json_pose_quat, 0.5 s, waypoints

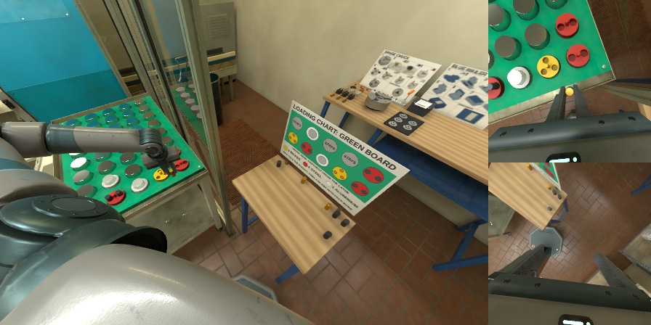R 333 -359 484, 0 0 -100, 0 -100 0, 128. L 414 546 125, 17 19 -97, 77 -64 1, 19. Base. Head 25 50. Camera 123 33 764, 58 27 -77, 42 -91 0
{"right": {"position": [0.333, -0.359, 0.484], "rotation": [0.001, -1.000, 0.000, -0.001], "gripper": 0.128}, "left": {"position": [0.414, 0.546, 0.125], "rotation": [0.053, -0.898, -0.421, -0.119], "gripper": 0.019}, "base": [0.000, 0.000, 0.000], "head": [0.437, 0.871]}

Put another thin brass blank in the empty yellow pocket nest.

{"left": {"position": [0.427, 0.667, 0.109], "rotation": [0.062, -0.868, -0.479, -0.116], "gripper": 0.000}}
